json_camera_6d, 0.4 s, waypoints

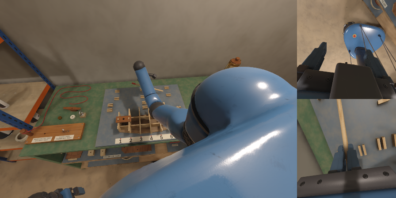R -12 -105 927, 22 47 86, -3 88 -47, 11. L -370 485 547, 0 60 80, 79 -49 37, 94. Base. Head -38 53. Camera 1682, 0 -60 -80
{"right": {"position": [-0.012, -0.105, 0.927], "rotation": [0.976, -0.072, -0.207, -0.035, 0.881, -0.472], "gripper": 0.011}, "left": {"position": [-0.370, 0.485, 0.547], "rotation": [-0.616, -0.629, 0.474, 0.787, -0.492, 0.371], "gripper": 0.094}, "base": [0.000, 0.000, 0.000], "head": [-0.663, 0.924]}

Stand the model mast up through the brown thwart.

{"right": {"position": [-0.084, -0.103, 0.860], "rotation": [0.970, 0.214, 0.117, -0.141, 0.883, -0.448], "gripper": 0.000}, "left": {"position": [-0.370, 0.485, 0.547], "rotation": [-0.616, -0.629, 0.474, 0.788, -0.492, 0.371], "gripper": 0.094}, "base": [0.000, 0.000, 0.000], "head": [-0.663, 0.924]}
